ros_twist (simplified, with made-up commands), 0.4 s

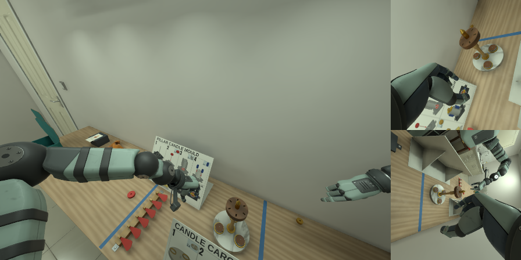R 443 -436 321, 35 11 -93, -28 96 1, 33, tips 13 7 104, 13 71 105, 5 36 62, -9 34 55. L 450 52 253, -2 7 -100, -60 80 6, 25, tips 13 -14 105, 13 -65 105, 5 -37 63, -8 -34 55. Base. Camera 145 5 747, 85 7 -51, 8 -100 0

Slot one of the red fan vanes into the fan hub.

right_twist: {linear: {x: 0.000, y: 0.000, z: 0.000}, angular: {x: 0.00, y: 0.00, z: 0.00}}
right_gripper: {position: 0.034}
right_thumb: {thumb_x: 0.000, thumb_y: 0.000, thumb_z: 0.000}
right_index: {index_x: 0.000, index_y: 0.000, index_z: 0.000}
right_middle: {middle_x: 0.000, middle_y: 0.000, middle_z: 0.000}
right_ring: {ring_x: 0.000, ring_y: 0.000, ring_z: 0.000}
left_twist: {linear: {x: -0.026, y: 0.245, z: -0.092}, angular: {x: 0.11, y: -0.12, z: 0.27}}
left_gripper: {position: 0.017}
left_thumb: {thumb_x: 0.000, thumb_y: -0.007, thumb_z: 0.000}
left_index: {index_x: 0.000, index_y: 0.002, index_z: 0.000}
left_middle: {middle_x: 0.000, middle_y: 0.001, middle_z: -0.001}
left_ring: {ring_x: 0.000, ring_y: 0.001, ring_z: 0.004}
cmd_vel: {linear: {x: 0.000, y: 0.000}, angular: {z: 0.000}}
